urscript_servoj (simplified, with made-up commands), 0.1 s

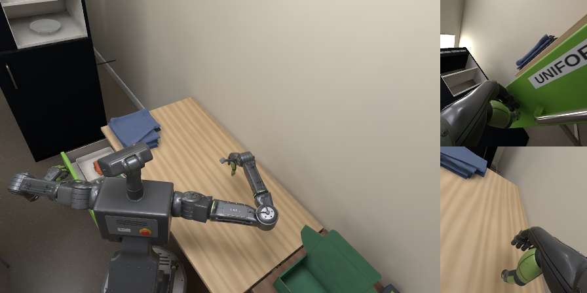R joints 66 103 -57 121 92 -59 12, 372 -417 991, 0 -1 -100, 99 17 0, 57, tips 15 10 125, 21 83 125, 4 83 125, -12 84 121, -27 86 109. L joints 50 73 -119 62 68 68 23, 425 510 729, 67 -27 -69, -64 26 -73, 3, tips 15 -37 124, 21 -54 125, 4 -56 125, -13 -57 122, -28 -59 110. Torso joints 364. Base. Camera -652 -202 2217, 69 -9 -72, 2 -99 14
right: servoj([1.1518, 1.8031, -0.9927, 2.1202, 1.6108, -1.0362, 0.2105])
right: rq_move(103)
right: set_thumb([0.015, 0.010, 0.125])
right: set_index([0.021, 0.083, 0.125])
right: set_middle([0.004, 0.083, 0.125])
right: set_ring([-0.012, 0.084, 0.121])
right: set_little([-0.027, 0.086, 0.109])
left: servoj([0.8713, 1.2725, -2.0816, 1.0754, 1.1830, 1.1863, 0.3978])
left: rq_move(247)
left: set_thumb([0.015, -0.037, 0.124])
left: set_index([0.021, -0.054, 0.125])
left: set_middle([0.004, -0.056, 0.125])
left: set_ring([-0.013, -0.057, 0.122])
left: set_little([-0.028, -0.059, 0.110])
set_torso([0.364])
set_base([0.000, 0.000, 0.0000])

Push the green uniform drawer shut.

right: servoj([1.1516, 1.8032, -0.9932, 2.1194, 1.6112, -1.0356, 0.2097])
right: set_thumb([0.015, 0.010, 0.124])
left: servoj([0.8926, 1.2640, -2.0708, 1.1020, 1.1668, 1.1520, 0.3858])
left: rq_move(236)
left: set_thumb([0.015, -0.038, 0.124])
left: set_index([0.021, -0.063, 0.127])
set_base([0.000, 0.000, -0.0001])
